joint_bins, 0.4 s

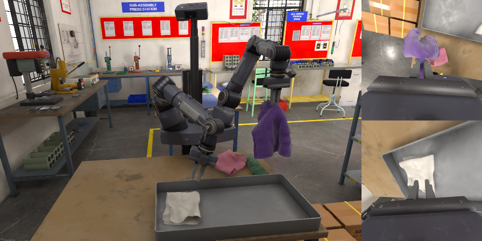R joints -9 67 19 61 -57 77 -125, 604 -90 136, 5 -32 -94, 19 93 -31, 16. L joints 17 8 19 88 -23 85 10, 418 313 386, -1 0 -100, 12 -99 0, 9. Torso joints 579. Base. Camera 1437 -218 665, -95 8 -32, 9 100 -3

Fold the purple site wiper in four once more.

153 91 142 164 153 105 155 37 120 128 129 125 129 133 165 11 128 128 128 128
